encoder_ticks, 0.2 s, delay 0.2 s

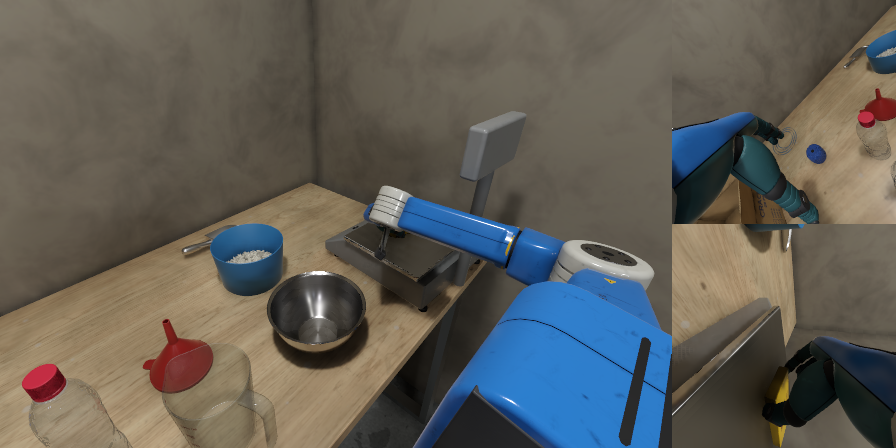R joints 9 79 -10 95 28 -63 11, 542 -652 30, -6 -71 -70, 100 -8 0, 30, tips 15 16 124, 16 77 125, 6 45 63. L joints 84 82 -40 127 89 -96 66, 460 192 282, 0 0 -100, -100 0 0, 96, tips 15 12 123, 21 -106 124, 4 -106 125. Torso joints 644. Base. Head -43 31. Camera 119 -63 482, 62 -58 -52, -68 -73 0
2145,2942,1940,3126,2363,1330,2173,30,15,16,124,16,77,125,6,45,63,3008,2978,1589,3497,3062,954,2796,96,15,12,123,21,-106,124,4,-106,125,644,0,0,2048,1559,2406

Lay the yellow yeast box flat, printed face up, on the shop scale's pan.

2145,2931,1932,3119,2350,1338,2177,15,16,35,121,17,57,120,6,45,63,3008,2977,1589,3496,3062,954,2797,96,15,12,123,21,-106,124,4,-106,125,644,0,0,2048,1559,2406
